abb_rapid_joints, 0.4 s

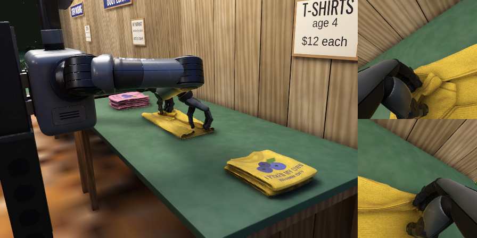R joints 83 36 -91 101 52 -84 115, 587 4 31, -4 1 -100, 91 -42 -4, 36, tips 17 21 124, 26 73 125, 6 73 125, -15 73 121. L joints 21 61 -32 121 31 -82 68, 562 280 41, -3 0 -100, -95 -32 3, 36, tips 17 -21 124, 26 -73 125, 6 -73 125, -15 -73 121. Torso joints 568. Base. Camera -76 -1062 441, 45 85 -29, 88 -48 -4
T_ROB_R: MoveAbsJ [82.7,35.7,-91.3,101.5,51.9,-84.0,115.1], vmax, fine, tool0;
T_ROB_R: g_MoveTo 35.8;
T_ROB_R: Set_thumb [16.6,20.8,123.6];
T_ROB_R: Set_index [25.9,72.9,124.9];
T_ROB_R: Set_middle [5.6,73.3,124.6];
T_ROB_R: Set_ring [-14.9,73.3,120.7];
T_ROB_L: MoveAbsJ [21.3,61.5,-31.8,120.9,30.6,-81.9,67.8], vmax, fine, tool0;
T_ROB_L: g_MoveTo 35.7;
T_ROB_L: Set_thumb [16.7,-20.8,123.6];
T_ROB_L: Set_index [25.9,-72.7,124.9];
T_ROB_L: Set_middle [5.6,-73.3,124.8];
T_ROB_L: Set_ring [-14.9,-73.1,120.9];
Set_torso [568.4];
Set_base [0.0,0.0,0.0];

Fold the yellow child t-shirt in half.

T_ROB_R: MoveAbsJ [82.9,38.6,-87.5,99.4,63.8,-78.5,102.7], vmax, fine, tool0;
T_ROB_R: g_MoveTo 36.0;
T_ROB_R: Set_thumb [16.7,20.5,123.6];
T_ROB_R: Set_index [26.2,73.0,124.9];
T_ROB_R: Set_middle [5.6,73.4,124.5];
T_ROB_R: Set_ring [-15.4,72.7,120.7];
T_ROB_L: MoveAbsJ [26.3,59.3,-30.2,117.2,42.7,-90.0,65.6], vmax, fine, tool0;
T_ROB_L: g_MoveTo 35.9;
T_ROB_L: Set_thumb [16.7,-20.5,123.6];
T_ROB_L: Set_index [26.3,-72.8,124.9];
T_ROB_L: Set_middle [5.6,-73.4,124.8];
T_ROB_L: Set_ring [-15.4,-73.1,120.8];
Set_torso [566.7];
